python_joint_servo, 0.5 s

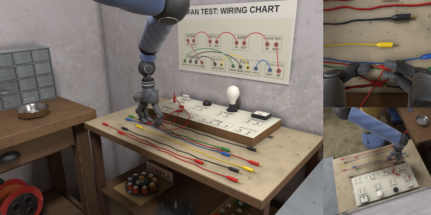R joints 74 23 -102 74 -70 -10 63, 832 -120 7, 0 -2 -100, 21 98 -2, 30, tips 0 -27 159, 15 25 159, -15 26 160. Torso joints 914. Base. Camera -93 -909 496, 75 58 -32, 60 -80 -4
arm.servo_j([1.292, 0.396, -1.773, 1.283, -1.220, -0.179, 1.100])
arm.gripper.move(0.030)
arm.move_thumb(0.000, -0.027, 0.159)
arm.move_index(0.015, 0.025, 0.159)
arm.move_middle(-0.015, 0.026, 0.160)
torso.move(0.914)
base.move(0.000, 0.000, 0.000)

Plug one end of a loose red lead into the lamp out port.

arm.servo_j([1.292, 0.406, -1.784, 1.328, -1.220, -0.196, 1.135])
arm.gripper.move(0.031)
arm.move_index(0.015, 0.026, 0.161)
arm.move_middle(-0.015, 0.026, 0.161)
